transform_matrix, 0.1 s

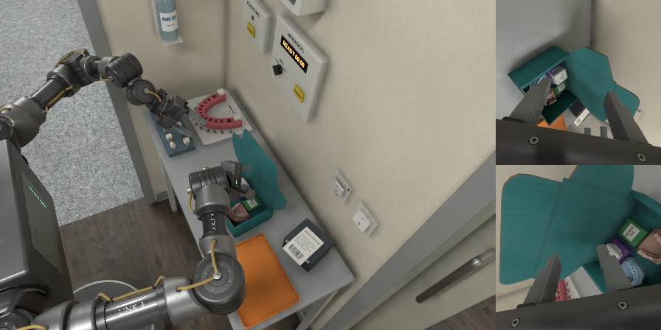R 671 -9 222, 70 30 -65, -37 -62 -69, 46. L 603 234 238, 65 -36 -67, 62 -26 74, 67. Base. Camera 354 -543 1122, 31 51 -80, 89 -45 5
right matrix: 0.611 -0.373 0.698 0.671 -0.725 -0.619 0.303 -0.009 0.319 -0.691 -0.648 0.222; gripper: 0.046
left matrix: 0.437 0.619 0.652 0.603 0.898 -0.255 -0.359 0.234 -0.056 0.743 -0.667 0.238; gripper: 0.067
base: 0.000 0.000 0.000

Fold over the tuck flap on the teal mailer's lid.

right matrix: 0.530 -0.422 0.735 0.688 -0.818 -0.481 0.314 -0.009 0.221 -0.768 -0.601 0.241
left matrix: 0.273 0.651 0.708 0.634 0.957 -0.110 -0.268 0.231 -0.096 0.751 -0.653 0.229; gripper: 0.072
